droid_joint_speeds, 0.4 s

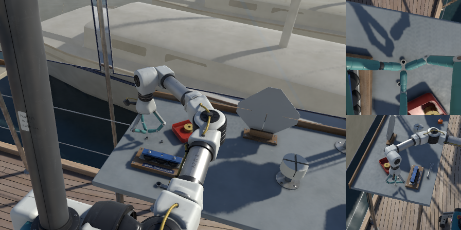R joints 103 9 -94 57 -84 89 -111, 662 53 14, -1 0 -100, 93 -37 -1, 9, tips 0 -11 164, 9 5 164, -9 6 164. Torso joints 244. Camera -216 -291 855, 77 20 -61, 28 -96 4

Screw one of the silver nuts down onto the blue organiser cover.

[-0.02, 0.00, -0.01, 0.00, -0.01, -0.02, 0.00, 0.89, 0.000, -0.011, 0.007, 0.011, 0.008, 0.007, -0.011, 0.006, 0.007, 0.000]
